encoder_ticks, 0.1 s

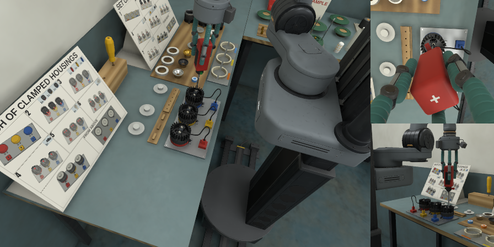R joints 63 -75 5 135 -12 46 -135, 364 -90 1031, 0 0 -100, -71 -70 -1, 47. Torso joints 823. Base. Camera 275 607 1521, 10 -62 -78, -96 -27 10
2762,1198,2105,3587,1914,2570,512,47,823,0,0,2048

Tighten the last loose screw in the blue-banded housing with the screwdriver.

2762,1198,2115,3593,1920,2550,516,34,823,0,0,2048
